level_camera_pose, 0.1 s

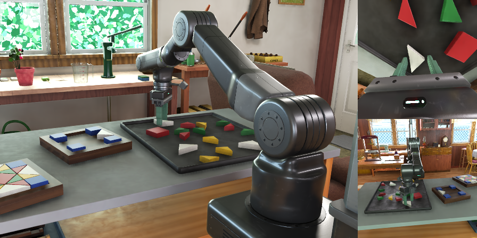R -56 386 1390, 0 100 0, -27 0 -96, 53. Base. Camera 1278, 1 26 96, 100 -2 0
R486597597500600500473500404053 B500500500

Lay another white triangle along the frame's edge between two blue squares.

R486596598500600500473500404053
